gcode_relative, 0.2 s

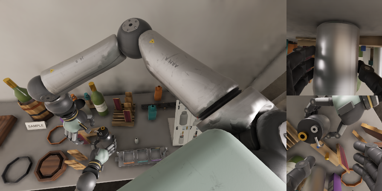R 473 78 221, 0 0 -100, -48 88 0, 67, tips 0 -43 145, 23 42 146, 0 42 147, -23 41 146. L 454 12 66, 74 -54 -40, 59 81 0, 67, tips 0 45 145, 23 -38 146, 0 -39 146, -23 -37 146. Base. Head -30 50. Camera 121 -37 781, 55 -32 -77, -50 -87 0

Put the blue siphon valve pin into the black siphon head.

T1 G91 G1 X0.0 Y0.3 Z0.0 A0.0 B0.0 C0.0 S67.2
T2 G91 G1 X-3.6 Y-15.1 Z0.0 A0.0 B0.0 C-0.7 S51.9
M100 (base) 4.5 10.2 0.8
